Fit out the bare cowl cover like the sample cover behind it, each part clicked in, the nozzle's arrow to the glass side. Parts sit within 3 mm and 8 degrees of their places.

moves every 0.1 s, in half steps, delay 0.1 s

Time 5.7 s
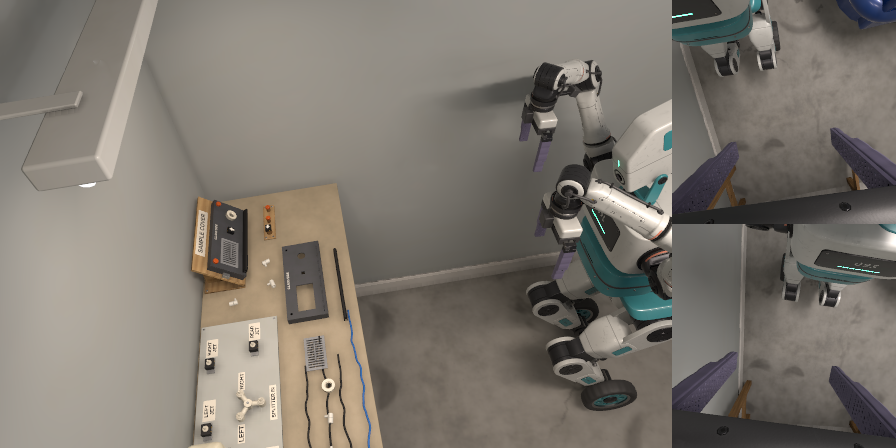C549 R622765533500600500505500400128e667733581 L614775446500600500505500400128e675734413

hold
R500496500 L500496500
R500484500e500484500 L500484500e500484500
R500468500e500466500 L500468500e500466500
R500454500e499458498 L500454500e498458501
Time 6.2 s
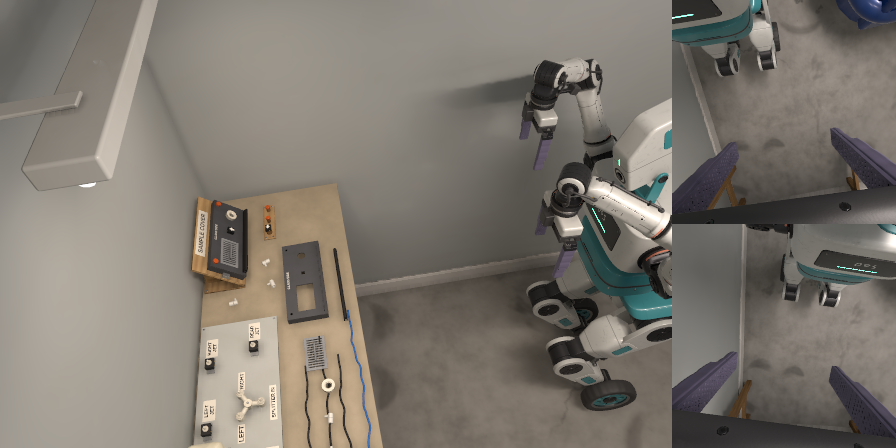C549 R622761533500600500505500400128e667730581 L614771446500600500505500400128e675731413

R500450500e501458494 L500450500e498458504
R500454500e503456493 L500454500e498460504
R500460500e502460499 L500460500e500460500
R500460500e498460501 L500462500e500460500
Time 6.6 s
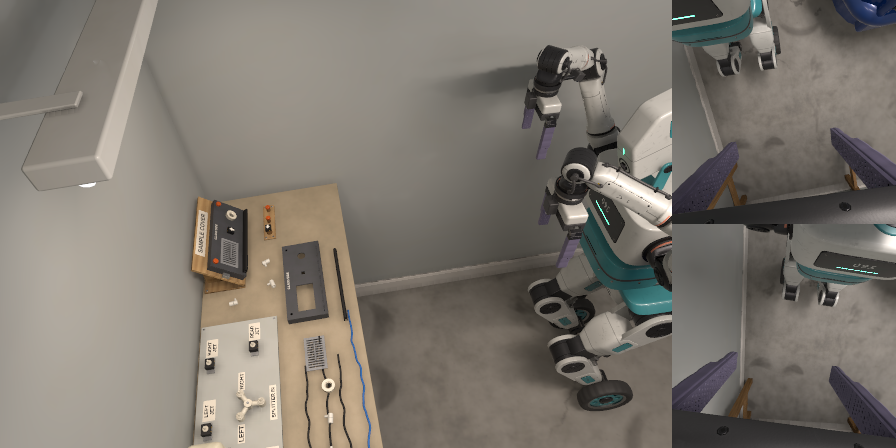C549 R622752533500600500505500400128e668722580 L614761446500600500505500400128e675724414

R500460500e500460500 L500460500e500460500
R500462500e498460501 L500460500e500460500
R500466500e498462504 L500464500e500460497
R500474500e500464510 L500476500e503462493
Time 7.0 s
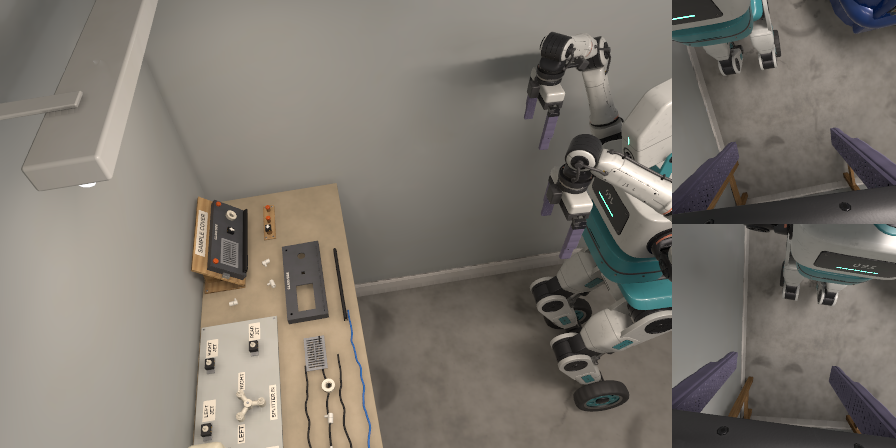C549 R622743533500600500505500400128e667714580 L614752446500600500505500400128e675715414

L500490500
hold
hold
hold
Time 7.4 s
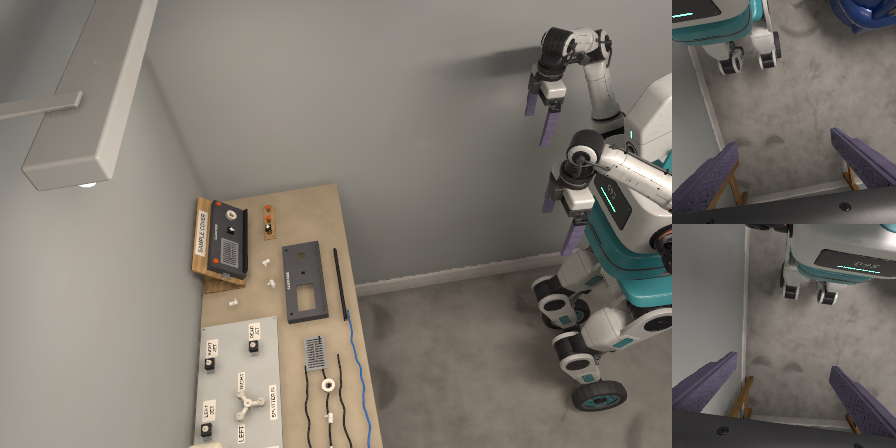C549 R622741533500600500505500400128e667709581 L614750446500600500505500400128e675710413

hold
B502500501
B507500503
B515500505
B523500508
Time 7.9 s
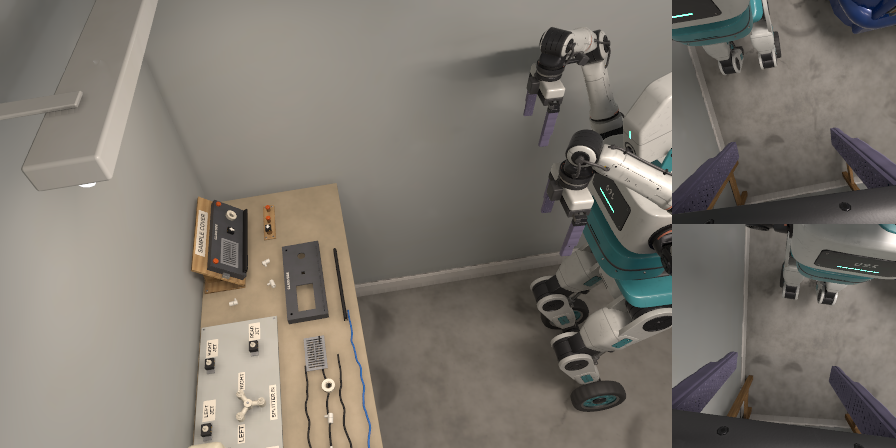C549 R619740532500600500506500400128e664709581 L611750445500600500506500400128e673710412

B530500511
B537501513
B544501515
B550501518
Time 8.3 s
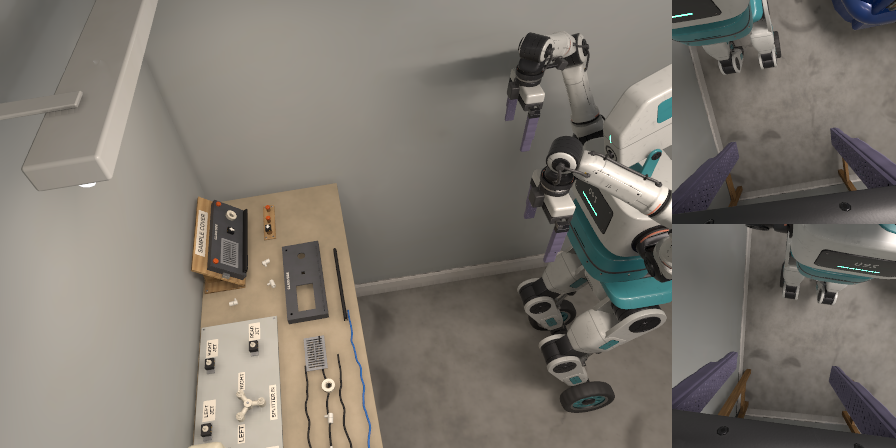C549 R605740528500600500509500400128e651709579 L600750441500600500509500400128e664710411

B554501520
B559501522
B563501523
L499500498 B566501524
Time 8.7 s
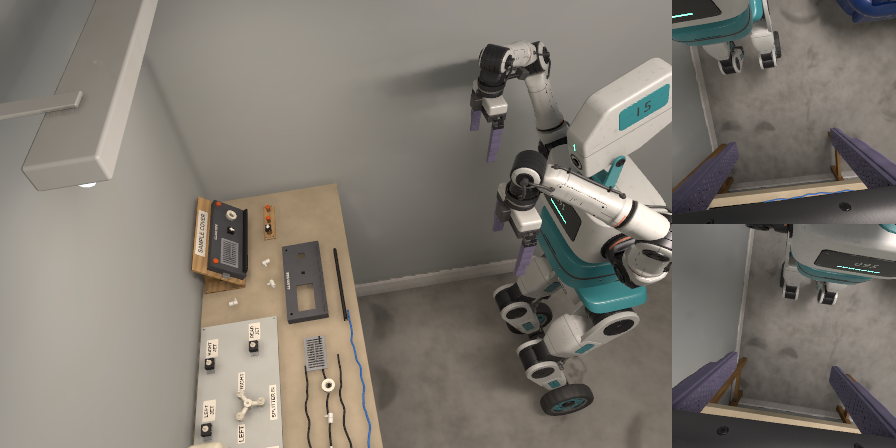C549 R575740518500600500516500401128e614709571 L576750431500600500516500401128e641710405

B568502524
B569502525
B569502525
B569501525
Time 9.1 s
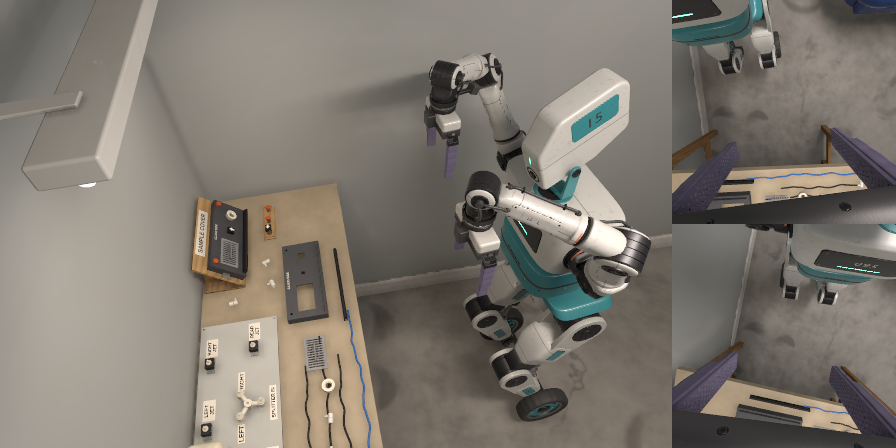C549 R547741506500600500523500403128e587709564 L554750420500600500523500403128e623710399

B568501525
B566502524
B563502523
B559501522
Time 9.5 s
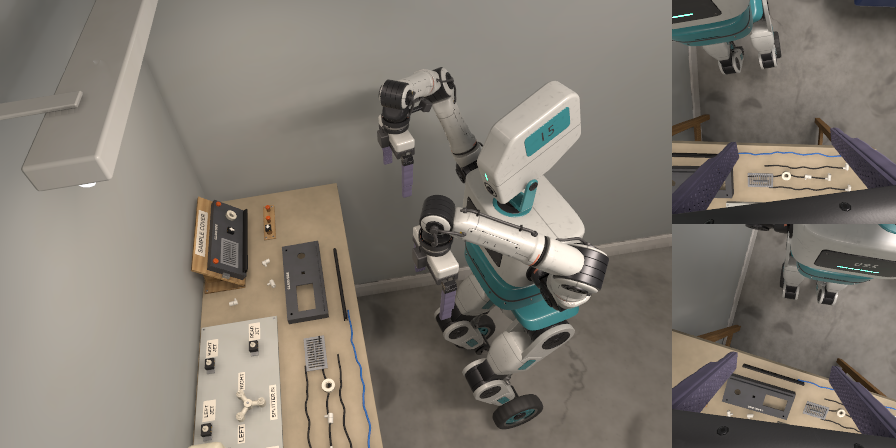C549 R517741492500600500530500405128e552709551 L530750406500600500530500405128e601710390

B555501520
B549501518
B543501516
B537500513
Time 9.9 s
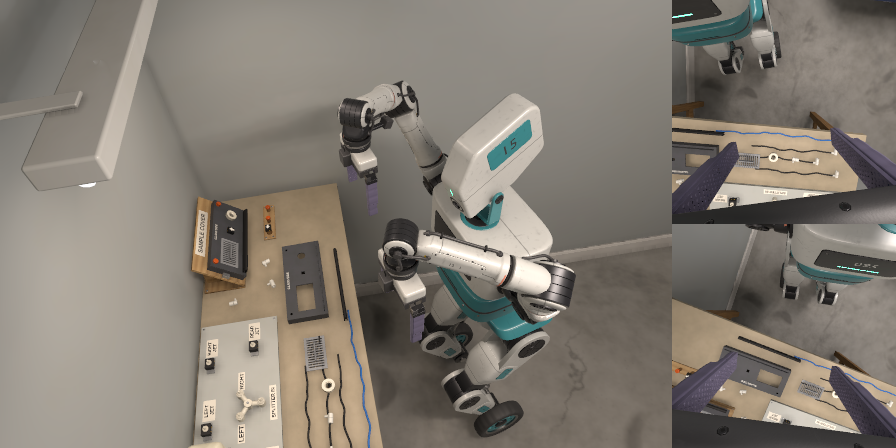C549 R494741478500600500536500407128e524709539 L513750393500600500536500407128e584710382

B530500510
B523500508
B515500506
B507500503
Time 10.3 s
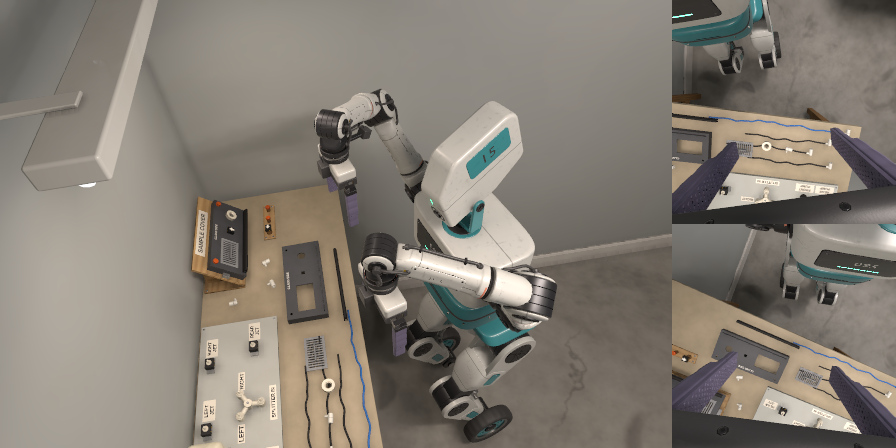C549 R482741470500600500539500408128e508709531 L503750386500600500539500408128e573710376

hold
hold
hold
hold
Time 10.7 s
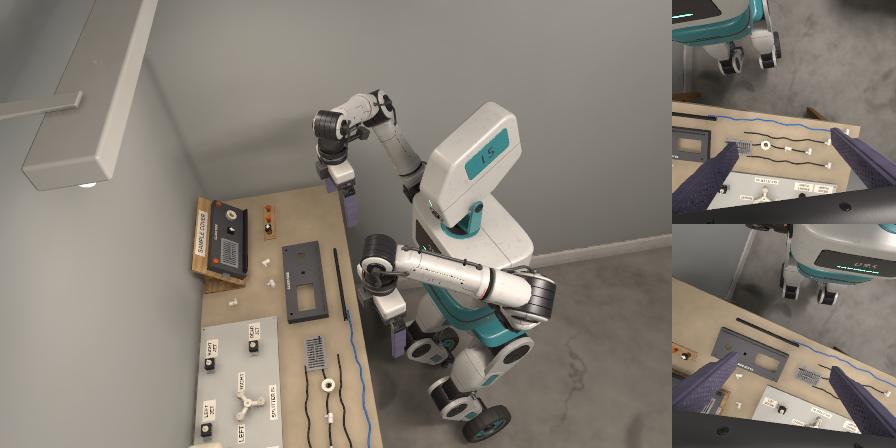C549 R482740470500600500539500408128e507709531 L504750386500600500539500408128e573710376

hold
hold
R499504498500502500460
R492520489500512500460
R486540478500524500460
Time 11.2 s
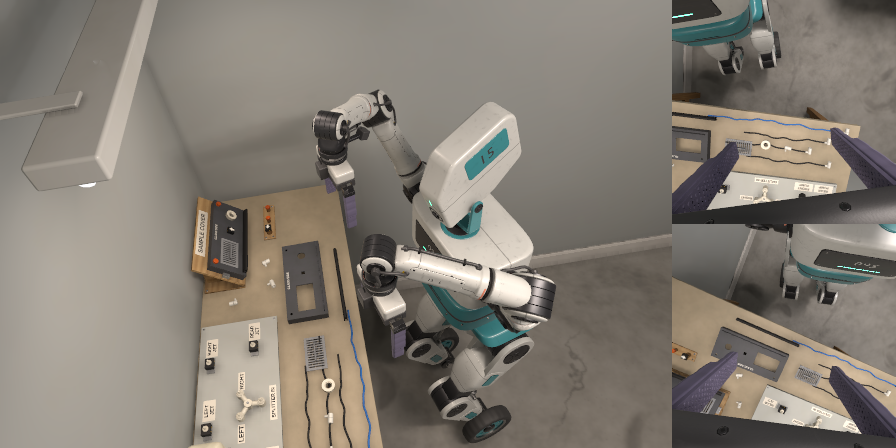C549 R482741470500600500538500408128e507709531 L504750386500600500539500408128e573710376

R481554470500530500500e475512493
R480560465500534500460
R477562465500538500460
R477562465500538500460e473512487
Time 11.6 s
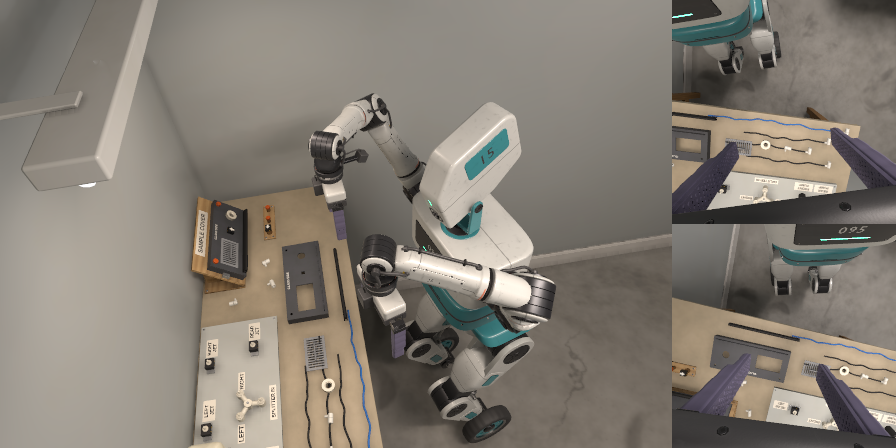C549 R478752464500600501517501402084e503711529 L503750386500600500539500408128e573710376

R477564465498536501461e472514486
R477564465498536501500e480512482
R479562464498536501500e475516479
R479562464500536500500e471518477
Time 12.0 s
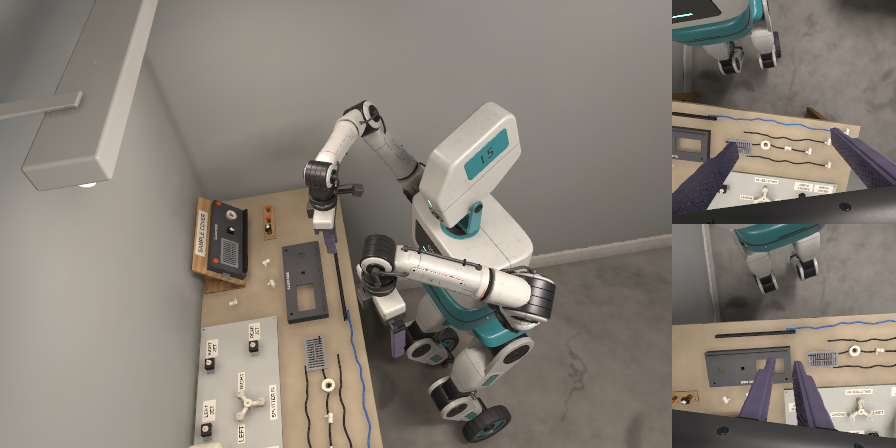C549 R473766456500600501489501401024e498713525 L503750386500600500539500408128e573710376

R477562465500538500500e478514474
R477562465498538501500e486510471
R478562466498536501500e483514470
R478562466500536500500e473524470
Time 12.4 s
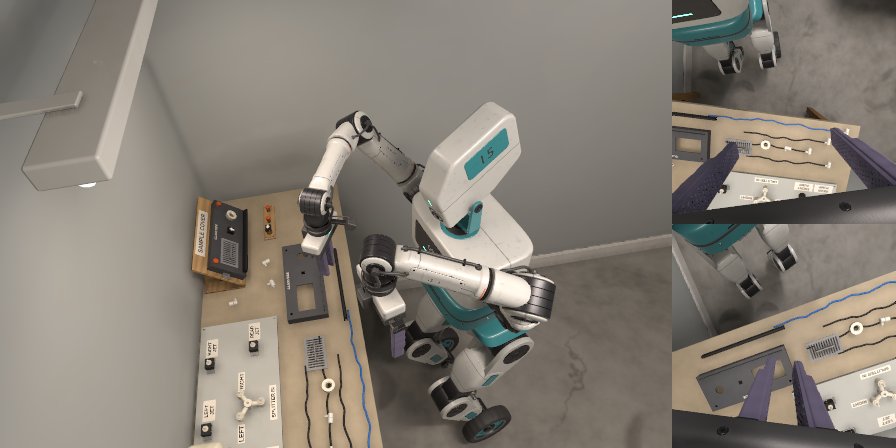C549 R468780448500600501461500408024e493717518 L503750386500600500539500408128e573710376

R477562465500536500500
R476564463498536501500
R477562465498536501500
R477562465498538501500e474532467
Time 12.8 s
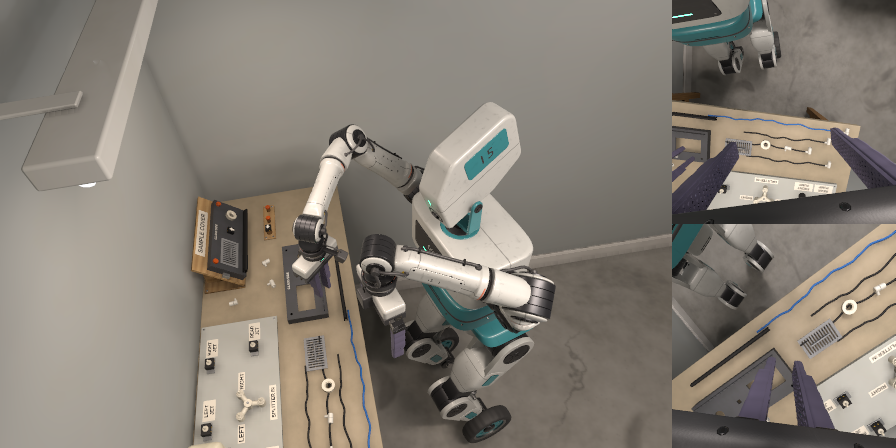C549 R463794440500600501437501423024e488722510 L503750386500600500539500408128e573710376

R477562465498538501500
R477564465498536501500
R479562464498536501500e479538464
R480562465500536500500e477544465
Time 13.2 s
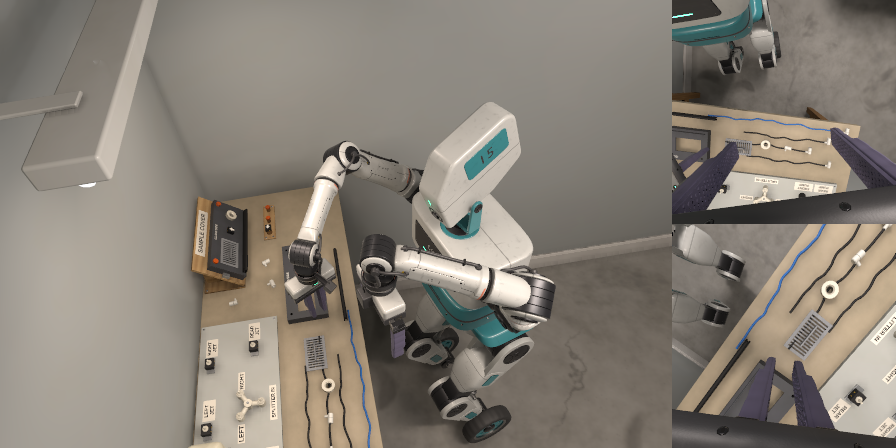C549 R458808432500600500417500444024e484728502 L503750386500600500539500408128e573710376

R478564466500536500500e480544462
R477564468498538501500e481548467
R481566470498538501500e485546469
R484566475498534501500e484546472
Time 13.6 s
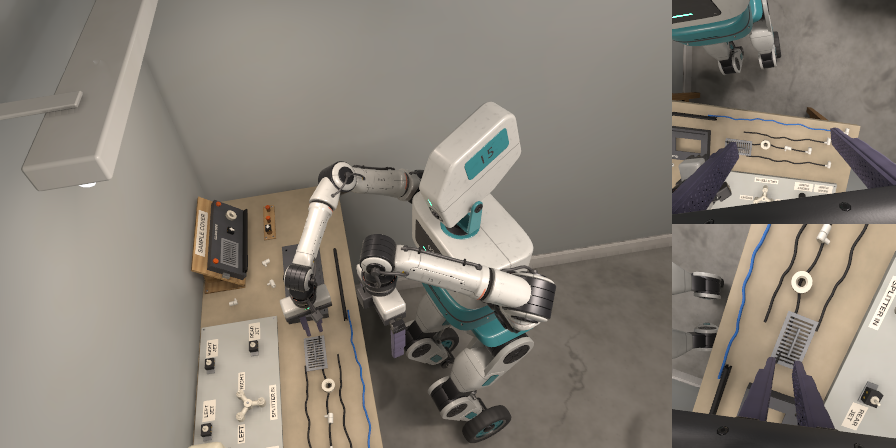C549 R453822425500600501405500470024e479739493 L504750386500600500539500408128e573710376

R489560481498522501500e483544480
R495548489498512501500e487534489
R498526497
hold
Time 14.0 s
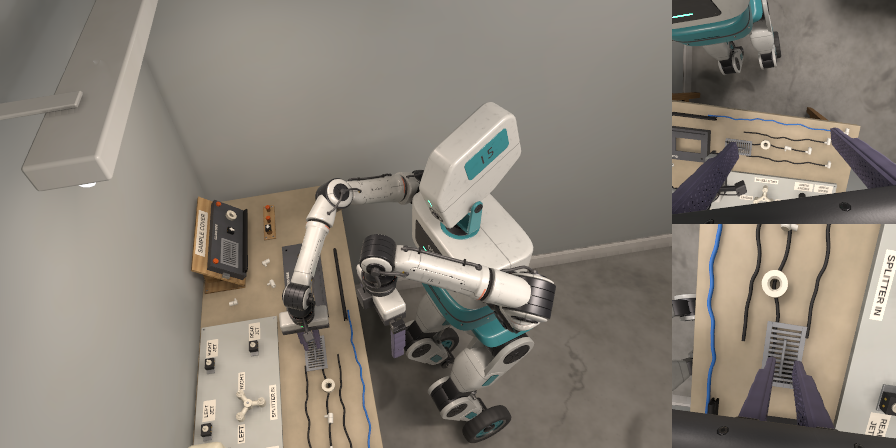C549 R451836421500600500401500488024e476749489 L503750386500600500539500408128e573710376

R498500501500500500500
hold
hold
R504512499
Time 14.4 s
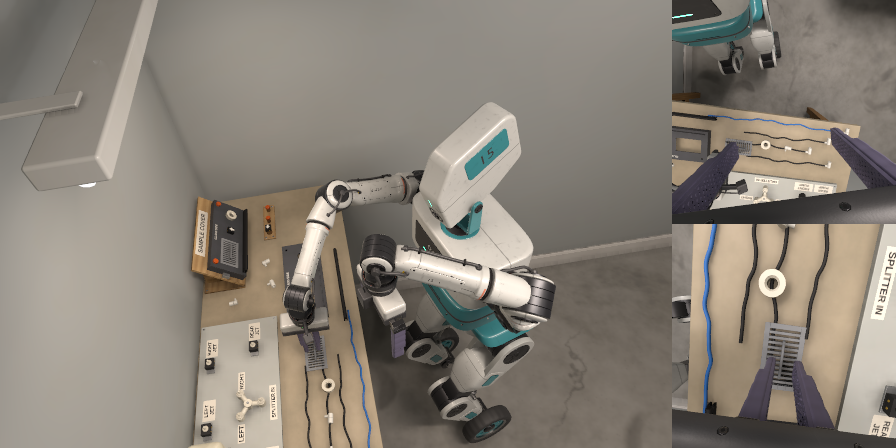C549 R451837421500600500401500488024e476749489 L503750386500600500539500408128e573710376

R506526498
R504530499
R503526500500498500500
R503518500
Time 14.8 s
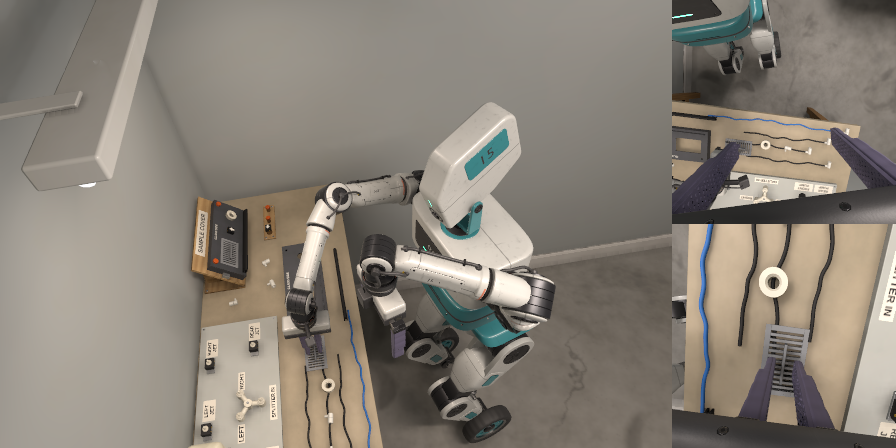C549 R451841420500600500401500488024e475751488 L503750386500600500539500408128e573710376

R500510500
hold
hold
R500500500500500500476
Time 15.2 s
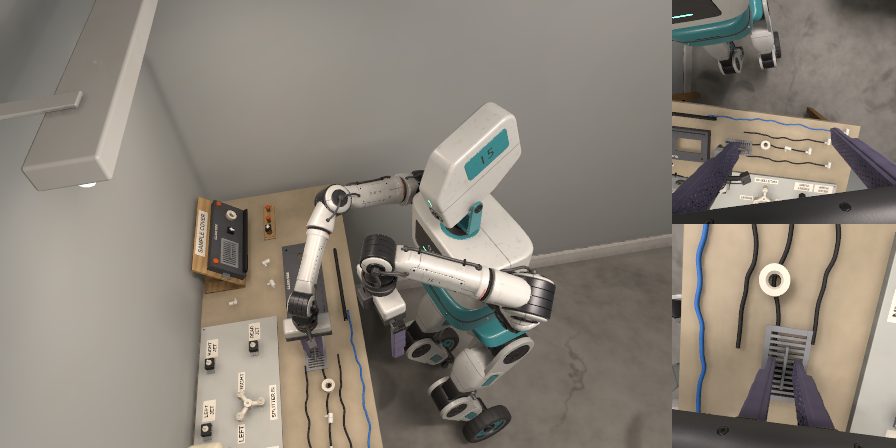C549 R452844420500600500401500488024e475752488 L504750386500600500539500408128e573710376

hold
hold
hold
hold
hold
